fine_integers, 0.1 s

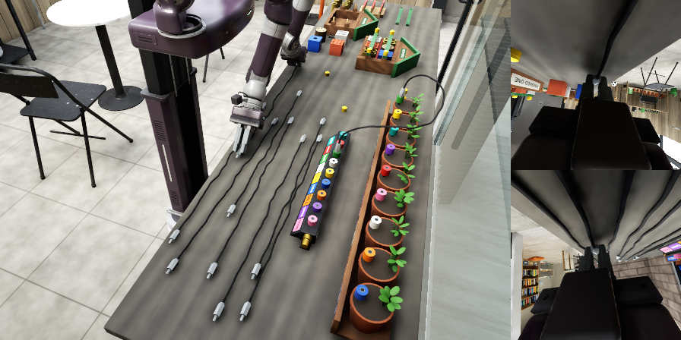R 253 -257 29, 1 -69 -72, 100 0 1, 13. L 254 344 28, 1 69 -72, -100 -1 -2, 13. Base. Camera 611 -1025 742, -27 67 -69, 93 37 0
25282,-25715,2883,17788,17636,-7023,1258,25361,34388,2821,-17887,17503,6963,1259,0,0,0

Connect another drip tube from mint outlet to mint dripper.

25774,-25143,6705,18765,17645,-5969,0,25895,33382,6575,-18976,16856,6109,0,11,0,0
